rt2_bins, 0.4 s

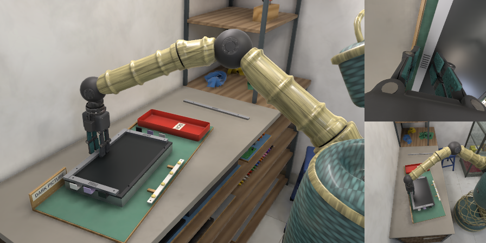R 910 14 69, 0 1 -100, -98 -22 -1, 34. Camera 29 712 741, 52 -72 -46, -80 -59 1

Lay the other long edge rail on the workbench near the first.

0 128 128 127 128 128 128 255
